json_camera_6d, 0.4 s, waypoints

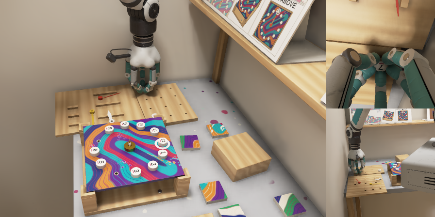R -65 -70 897, -5 80 59, 50 -49 71, 16, tips 0 -16 146, 16 -5 146, 10 14 146, -9 13 147, -15 -5 146. Base. Camera 510, 5 -80 -59
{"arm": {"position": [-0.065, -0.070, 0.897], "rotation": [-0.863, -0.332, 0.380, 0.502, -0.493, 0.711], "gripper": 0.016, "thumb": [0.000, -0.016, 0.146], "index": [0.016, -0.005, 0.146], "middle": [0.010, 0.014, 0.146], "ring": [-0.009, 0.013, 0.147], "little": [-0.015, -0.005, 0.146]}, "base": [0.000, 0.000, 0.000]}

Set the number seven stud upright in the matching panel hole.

{"arm": {"position": [-0.100, -0.029, 0.762], "rotation": [-0.848, -0.348, 0.400, 0.528, -0.483, 0.699], "gripper": 0.002, "thumb": [0.000, -0.011, 0.144], "index": [0.009, -0.003, 0.143], "middle": [0.006, 0.009, 0.143], "ring": [-0.006, 0.008, 0.144], "little": [-0.008, -0.003, 0.143]}, "base": [0.000, 0.000, 0.000]}
